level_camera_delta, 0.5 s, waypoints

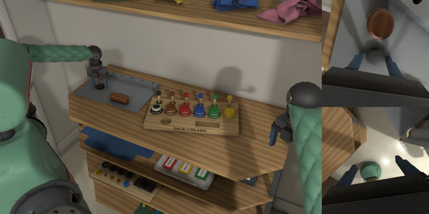R 355 693 647, 0 100 0, 55 0 -84, 110. L -404 952 1474, -1 100 0, 98 1 -18, 63. Camera 1773, -3 61 79, 100 5 0

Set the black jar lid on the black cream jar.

R500500500 L500500500500500500478
